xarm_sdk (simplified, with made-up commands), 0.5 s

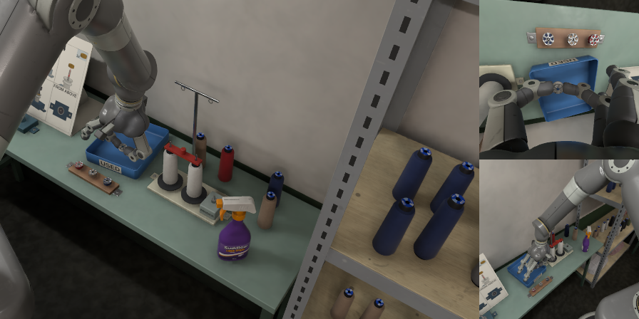R 500 296 765, -6 20 -98, -34 92 21, 13, tips 0 -21 157, 30 95 176, 0 15 159, -30 95 176. Camera 129 -537 1642, 49 52 -70, 79 -60 10
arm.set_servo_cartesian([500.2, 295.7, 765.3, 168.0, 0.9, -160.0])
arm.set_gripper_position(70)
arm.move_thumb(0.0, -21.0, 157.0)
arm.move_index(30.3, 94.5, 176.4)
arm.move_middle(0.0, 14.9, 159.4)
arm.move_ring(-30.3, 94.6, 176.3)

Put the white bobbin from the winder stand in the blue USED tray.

arm.set_servo_cartesian([523.4, 354.8, 761.2, 166.1, 0.1, -170.4])
arm.set_gripper_position(0)
arm.move_thumb(0.0, -6.7, 149.4)
arm.move_index(30.3, 94.4, 176.4)
arm.move_middle(0.0, -8.7, 144.3)
arm.move_ring(-30.3, 94.5, 176.4)
